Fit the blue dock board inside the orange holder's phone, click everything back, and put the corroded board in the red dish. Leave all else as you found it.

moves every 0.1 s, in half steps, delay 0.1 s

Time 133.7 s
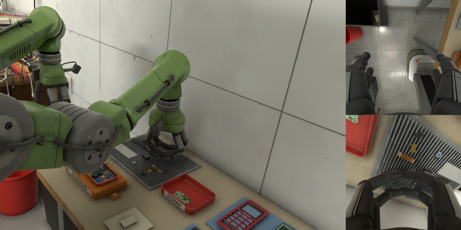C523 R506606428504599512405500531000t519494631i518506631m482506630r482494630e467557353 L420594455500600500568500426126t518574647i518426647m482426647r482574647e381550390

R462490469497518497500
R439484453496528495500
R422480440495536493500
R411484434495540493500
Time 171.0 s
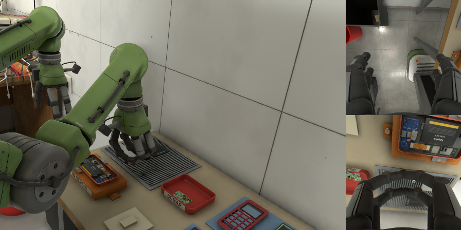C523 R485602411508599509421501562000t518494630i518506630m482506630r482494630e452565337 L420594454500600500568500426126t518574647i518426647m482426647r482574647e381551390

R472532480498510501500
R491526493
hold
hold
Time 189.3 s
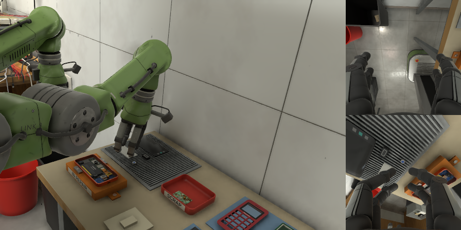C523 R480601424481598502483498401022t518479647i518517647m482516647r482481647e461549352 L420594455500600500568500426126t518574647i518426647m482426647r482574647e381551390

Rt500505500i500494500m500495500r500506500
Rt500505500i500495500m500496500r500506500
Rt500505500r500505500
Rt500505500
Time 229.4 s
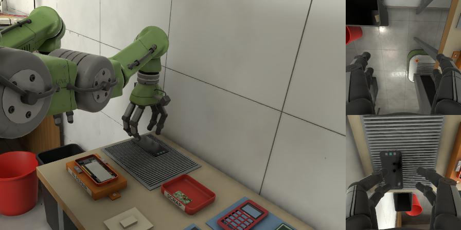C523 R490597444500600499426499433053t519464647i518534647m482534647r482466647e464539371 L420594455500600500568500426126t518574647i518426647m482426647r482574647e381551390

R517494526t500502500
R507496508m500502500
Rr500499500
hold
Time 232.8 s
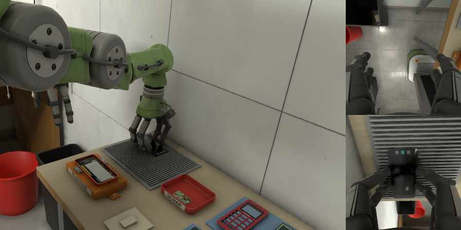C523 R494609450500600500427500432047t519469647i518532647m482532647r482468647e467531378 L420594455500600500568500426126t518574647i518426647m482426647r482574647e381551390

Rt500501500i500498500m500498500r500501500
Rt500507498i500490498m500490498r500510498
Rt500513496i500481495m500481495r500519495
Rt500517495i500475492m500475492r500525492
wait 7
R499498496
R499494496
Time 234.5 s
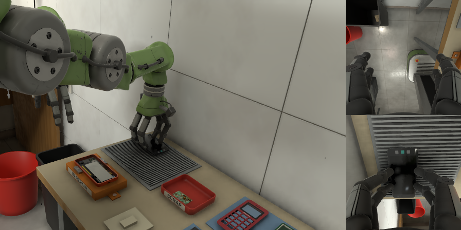C523 R494608450500600500427500432040t519473647i518530647m482530647r482470647e467532378 L420594455500600500568500426126t518574647i518426647m482426647r482574647e381551390

R499468496
R499470496
R501478497
hold
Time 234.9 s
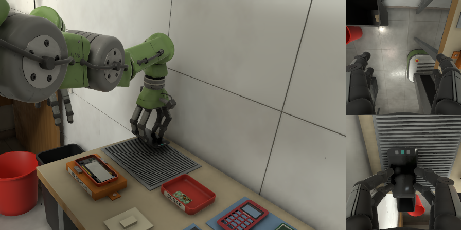C523 R494602450500600500427500432040t519473647i518530647m482530647r482470647e467532377 L420594455500600500568500426126t518574647i518426647m482426647r482574647e381551390

hold
R499498496
R495496493
R486492477
R473488459
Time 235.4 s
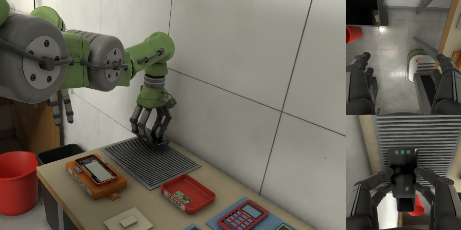C523 R494601449500600500427500432040t519473647i518530647m482530647r482470647e467532377 L420594455500600500568500426126t518574647i518426647m482426647r482574647e381551390

R456484435
R446480419500502500500
R439484409
R436488408
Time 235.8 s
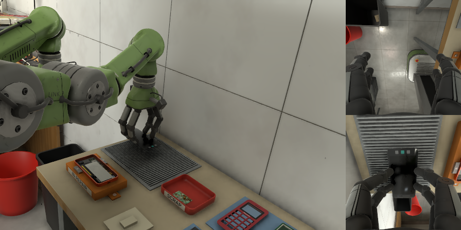C523 R487599440500600501426501432040t519473647i518530647m482530647r482470647e461546365 L420594455500600500568500426126t518574647i518426647m482426647r482574647e381551390

R433496407
R433498407
R436500408
R440502413
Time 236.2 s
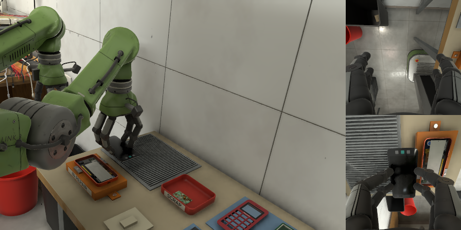C523 R472597419501600501426501433040t519473647i518530647m482530647r482470647e452555347 L420594455500600500568500426126t518574647i518426647m482426647r482574647e381551391

R457516437
R475526464
R490522484
R498510494
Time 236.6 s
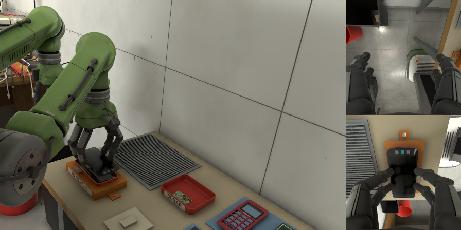C523 R463600406501600501426501433040t519473647i518530647m482530647r482470647e447560334 L420594454500600500568500426126t518574647i518426647m482426647r482574647e381551391

hold
hold
R499500498
R499506498
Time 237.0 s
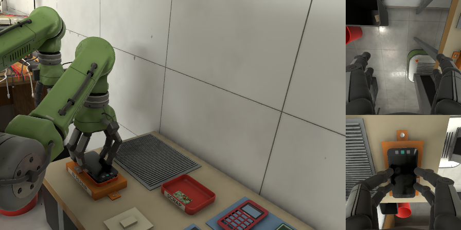C523 R463601406500600500426500433040t519473647i518530647m482530647r482470647e447561333 L420594455500600500568500426126t518574647i518426647m482426647r482574647e381551391

R499508498
R499506498
R499504498
R499506498
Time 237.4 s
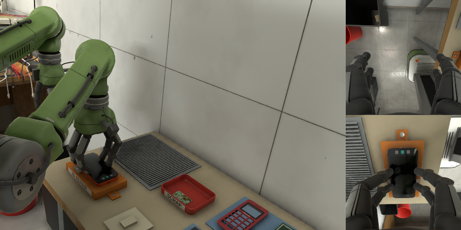C523 R463603406500600500426500433040t519473647i518530647m482530647r482470647e447561333 L420594455500600500568500426126t518574647i518426647m482426647r482574647e381551391

R499506498
R499508496
R499512496
R501514497
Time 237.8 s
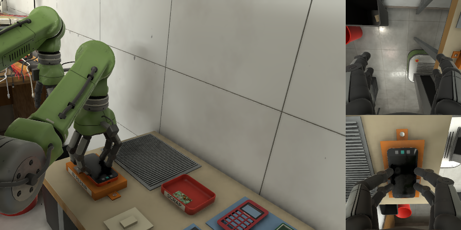C523 R463603406500600500426500433040t519473647i518530647m482530647r482470647e447562333 L420594454500600500568500426126t518574647i518426647m482426647r482574647e381551391

hold
R501514496
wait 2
R501516496
R501518496
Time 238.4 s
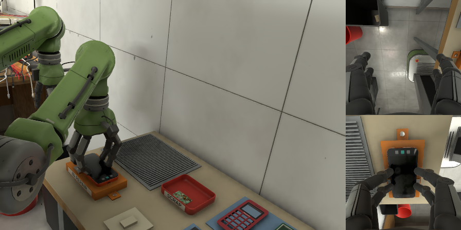C523 R463603406500600500426500433040t519473647i518530647m482530647r482470647e447562333 L420594454500600500568500426126t518574647i518426647m482426647r482574647e381551391

hold
hold
R501522496
hold
R499522496
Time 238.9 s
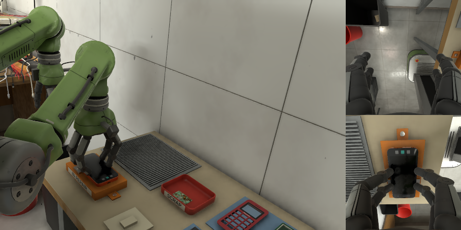C523 R463603406500600501426501433040t519473647i518530647m482530647r482471647e447562333 L420594454500600500568500426126t518574647i518426647m482426647r482574647e381551391

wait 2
R499514496
R499506496
R499500496
R499498496
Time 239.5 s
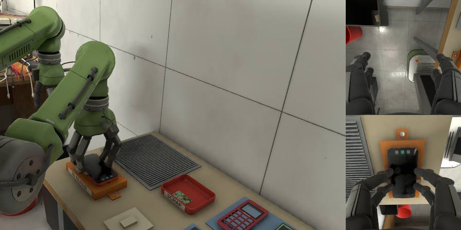C523 R463603406500600500426500433040t519473647i518530647m482530647r482470647e447562333 L420594454500600500568500426126t518574647i518426647m482426647r482574647e381551391

R499496496t500510497i500482495m500482495r500518495
Rt500499499i500496499m500496499r500504499
Rt500492500i500505500m500505500r500495500
Rt500491500i500507500m500507500r500494500
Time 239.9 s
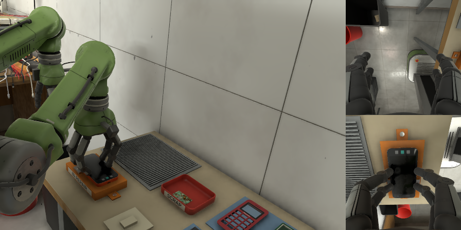C523 R463603406500600500426500433040t519473647i518529647m482530647r482470647e447562333 L420594455500600500568500426126t518574647i518426647m482426647r482574647e381551391

Ri500508500m500508500r500493500
Ri500504500m500504500r500496500
Rr500499500
hold
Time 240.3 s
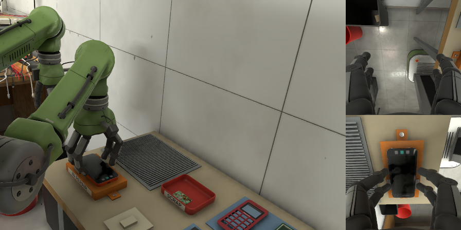C523 R463603406500600500426500433056t519464647i518536647m482536647r482464647e447562333 L420594455500600500568500426126t518574647i518426647m482426647r482574647e381551391

hold
R499498498
R499494498
R499490498
R499486498
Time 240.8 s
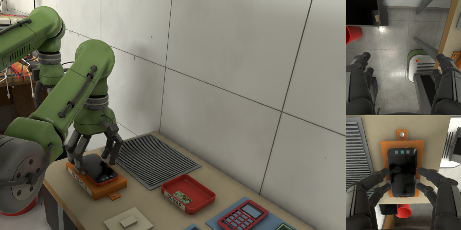C523 R463602406500600500426500433056t519464647i518536647m482536647r482464647e447561333 L420594455500600500568500426126t518574647i518426647m482426647r482574647e381551391

R499480498
R501476497
R499472498
R499472498
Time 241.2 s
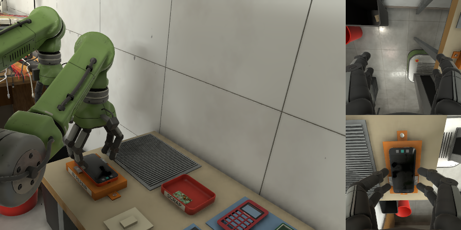C523 R463598406500600500426500433056t519464647i518536647m482536647r482464647e447559334 L420594455500600500568500426126t518574647i518426647m482426647r482574647e381551391

R499472498
R501482497
hold
hold
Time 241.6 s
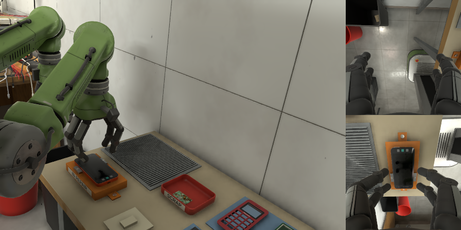C523 R463593406500600500426500433056t519464647i518536647m482536647r482464647e447556334 L420594455500600500568500426126t518574647i518426647m482426647r482574647e381551391

hold
hold
hold
R499500498
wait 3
R508484499t500494500i500506500m500506500r500494500
R517468500t500489500i500511500m500511500r500489500
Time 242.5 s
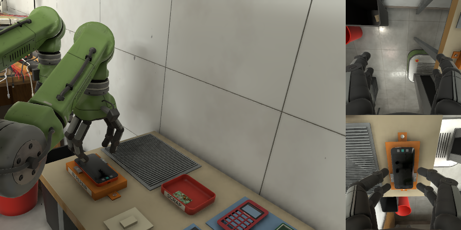C523 R463594406500600500426500433056t519464647i518536647m482536647r482464647e447556334 L420594455500600500568500426126t518574647i518426647m482426647r482574647e381551391

R525452500t500489500i500511500m500511500r500489500
R530446500
R528448501
R523460498
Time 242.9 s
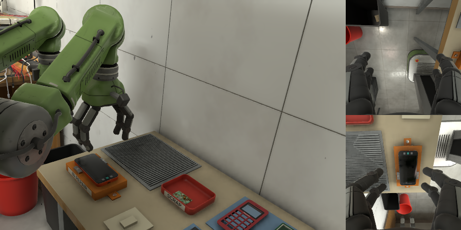C523 R468584406500600500426500433079t519452647i518547647m482547647r482453647e449549336 L420594455500600500568500426126t518574647i518426647m482426647r482574647e381551391

R512478498
hold
hold
hold
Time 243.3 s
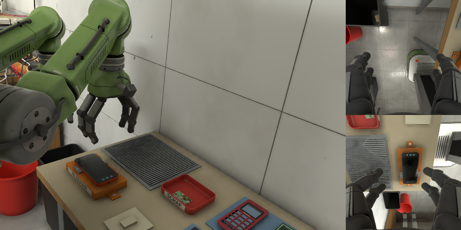C523 R471580406500600500426500433080t519452647i518548647m482548647r482452647e450545337 L420594455500600500568500426126t518574647i518426647m482426647r482574647e381551391

hold
hold
hold
hold
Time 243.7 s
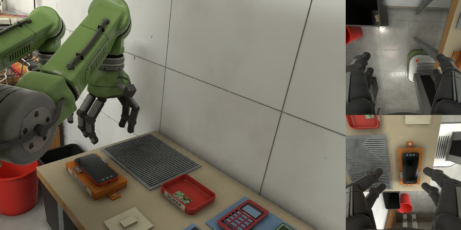C523 R471580406500600500426500433080t519452647i518548647m482548647r482452647e450545337 L420594455500600500568500426126t518574647i518426647m482426647r482574647e381551391

hold
hold
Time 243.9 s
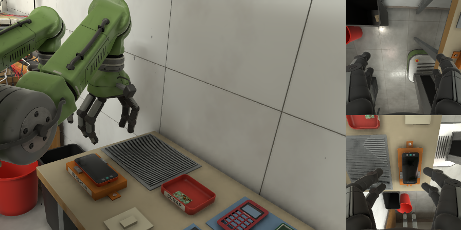C523 R471580406500600500426500433080t519452647i518548647m482548647r482452647e450545337 L420594455500600500568500426126t518574647i518426647m482426647r482574647e381551391

hold
hold
hold
R499498498
hold
hold
Re499486496 Le501502502
done
